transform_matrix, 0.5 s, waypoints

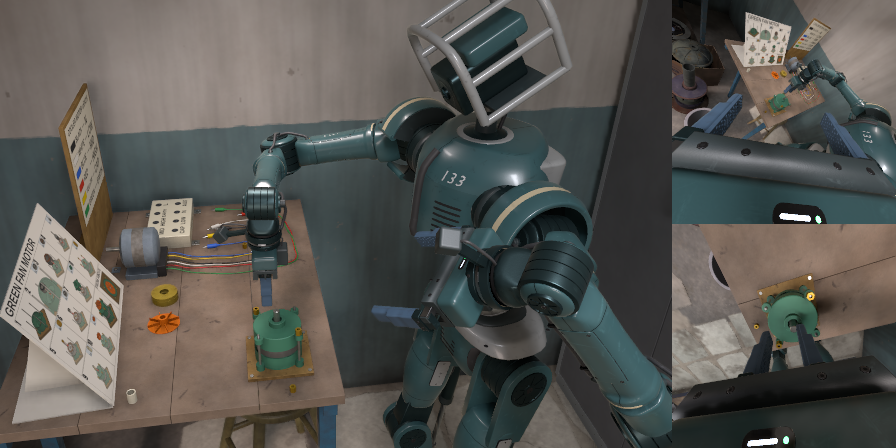R 428 -102 183, 1 0 -100, -24 -97 0, 35. L 346 343 505, 39 -81 -43, -72 -56 40, 110. Base. Camera 653 940 973, -29 -81 -51, -94 34 0
right matrix: 0.972 -0.237 0.010 0.428 -0.237 -0.972 0.000 -0.102 0.009 -0.002 -1.000 0.183; gripper: 0.035
left matrix: 0.567 -0.723 0.394 0.346 -0.151 -0.562 -0.813 0.343 0.809 0.402 -0.428 0.505; gripper: 0.110
base: 0.000 0.000 0.000

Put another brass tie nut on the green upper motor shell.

right matrix: 0.980 0.199 0.005 0.418 0.199 -0.980 0.000 -0.053 0.005 0.001 -1.000 0.205
